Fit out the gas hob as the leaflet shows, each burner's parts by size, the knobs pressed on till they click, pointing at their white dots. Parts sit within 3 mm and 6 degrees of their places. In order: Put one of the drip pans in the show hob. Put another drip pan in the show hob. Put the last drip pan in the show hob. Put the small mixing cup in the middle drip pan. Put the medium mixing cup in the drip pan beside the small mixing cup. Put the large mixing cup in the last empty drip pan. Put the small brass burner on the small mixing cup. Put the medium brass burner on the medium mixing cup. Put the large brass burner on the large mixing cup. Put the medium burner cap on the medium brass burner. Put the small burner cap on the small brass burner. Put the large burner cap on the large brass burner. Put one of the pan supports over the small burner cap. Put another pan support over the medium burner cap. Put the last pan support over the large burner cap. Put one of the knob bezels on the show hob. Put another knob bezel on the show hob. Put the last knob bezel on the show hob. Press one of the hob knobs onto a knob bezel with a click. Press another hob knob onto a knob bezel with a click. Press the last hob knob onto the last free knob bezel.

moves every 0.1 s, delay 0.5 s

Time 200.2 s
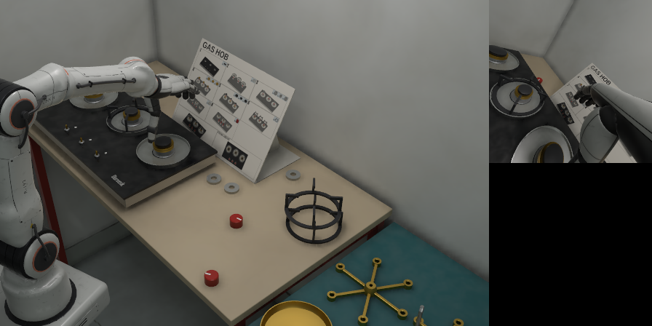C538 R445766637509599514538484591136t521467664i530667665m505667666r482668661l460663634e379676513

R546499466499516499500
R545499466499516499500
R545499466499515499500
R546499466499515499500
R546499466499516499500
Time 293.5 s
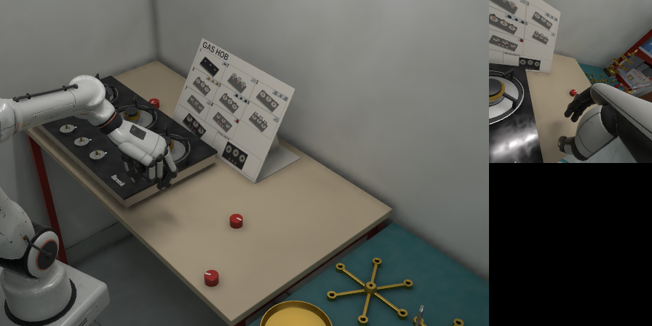C538 R438771571498600502599502484045t522533677i534599678m509599678r486557594l469556584e363679480

R528509461498522499500
R527509461498522499500
R526509461498522499500
R525510461498522499500
R524511461499521499500
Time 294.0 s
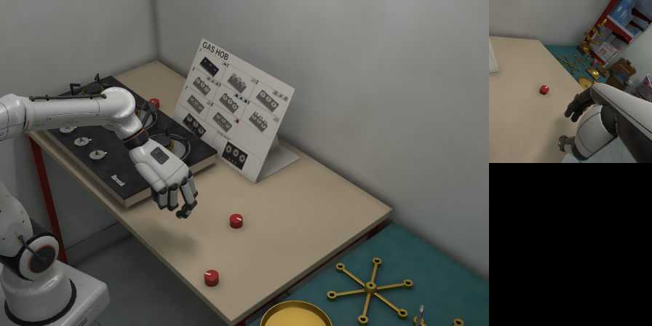C538 R454776551498600502584503446044t522534677i534599678m509599678r486557594l469556584e361678488

R522511462499520499500
R519510466498518499500
R516510471498515499500
R512510477498512499500
R508509483499509500500
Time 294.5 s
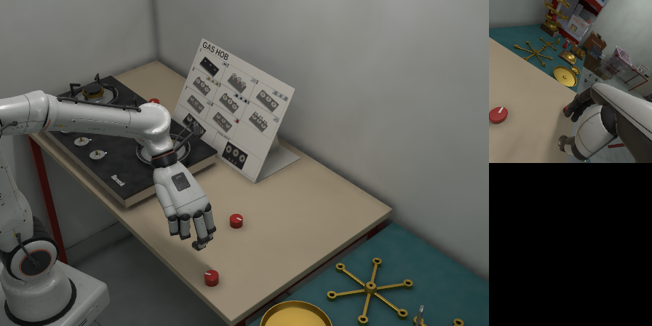C538 R468781530498600502555503417044t522534677i534599678m509599678r486557594l469556584e367676499

R505506490499506500500
R503504494
R501503496499501499500
R500501498499501500500
hold
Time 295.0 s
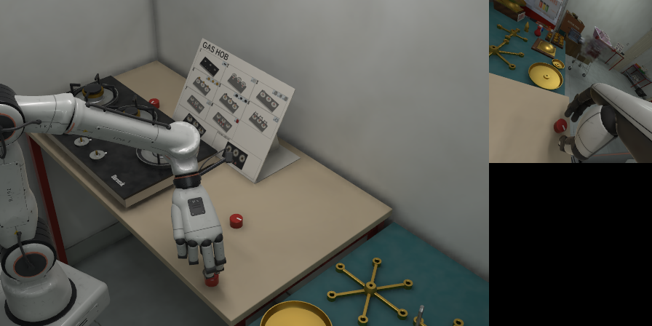C538 R477786514499600502529502404044t522534677i534599678m509599678r486557594l469556584e377675506

R500500500
hold
hold
hold
hold
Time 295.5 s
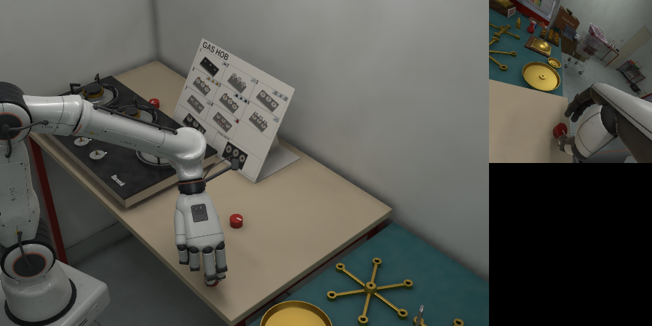C538 R478788511499600501525501403044t522534677i534599678m509599678r486557594l469556584e380676507

hold
R499500501
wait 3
R500503500
R500508501
R500512501500500499500
R500513501
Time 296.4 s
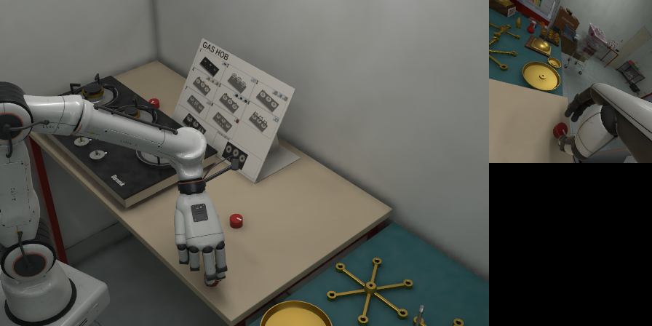C538 R478788512499600501525501403044t522534677i534599678m509599678r486557594l469556584e381676507

R500511500
R500509500
R499505500
R499503500
hold
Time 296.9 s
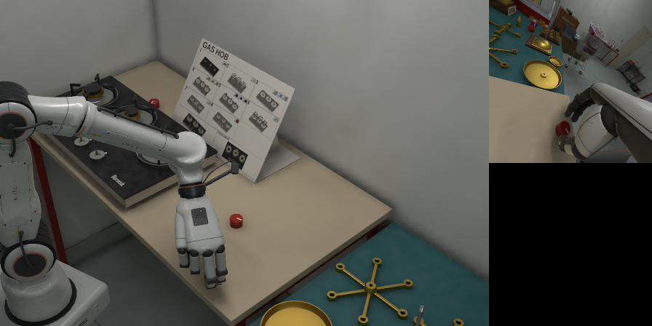C538 R478792512500600501525501403044t522534677i534599678m509599678r486557594l469556584e382676508

hold
Rt500503500i500497500m500497500
Rt500508500i500492500m500491500
Rt499511500i500488500m500487500
Rt499510500i500493500m500494500
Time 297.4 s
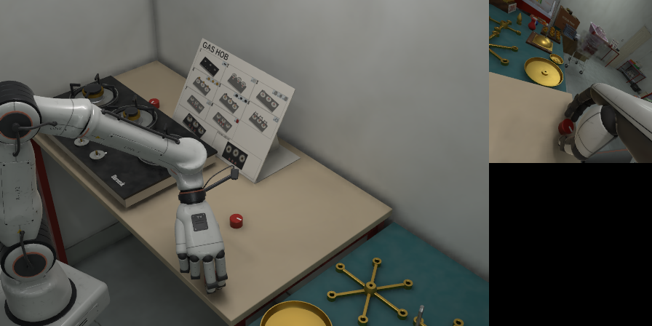C538 R478796512500600501525501403044t522534677i534599678m509599678r486557594l469556584e384676509

Rt500499500i500499500
Rt501513496i499494498m500493497r500500498l501500499
Rt503526491i498487496m499487494r500500496l501501496
Rt504536487i497483494m499483492r500500496
Ri497482494m499482492r500500496l501501496
Rt504535487i497481493m499481492r500500496l501501497
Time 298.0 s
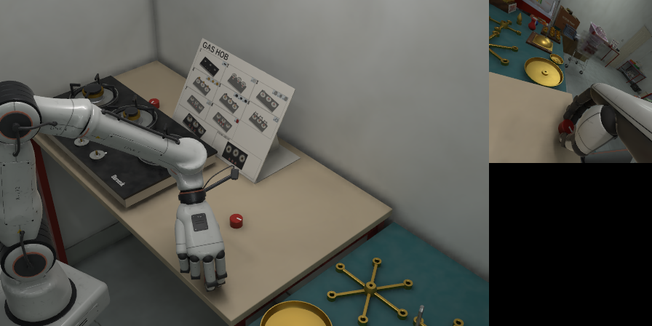C538 R478796512500600501525501403029t521540677i534590679m509590679r486557594l469556584e384676509

Rr500500496l501501497
Rr500501496l500501497
Ri497481494r500501496l500500497
Rt503534488i497482494m500483493r499501496l500501497
R500495501500499500500
